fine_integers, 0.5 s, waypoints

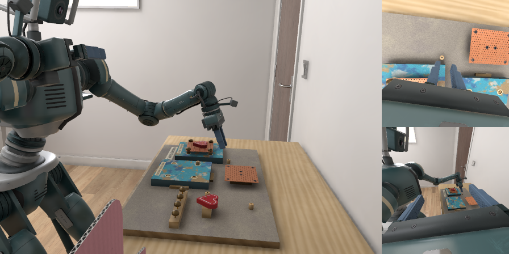R 322 -258 416, 3 100 -7, 97 -1 24, 110. L 547 313 94, 36 -2 -93, -2 -100 1, 26. Base. Camera 707 -846 458, -23 94 -25, 97 24 2
32198,-25775,41639,-11501,-14379,-13657,11000,54670,31314,9394,30737,-279,5715,2584,0,0,0

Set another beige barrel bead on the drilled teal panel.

32189,-25775,41645,-11498,-14381,-13655,11000,55446,32219,8881,30957,149,5413,2584,2,1,0
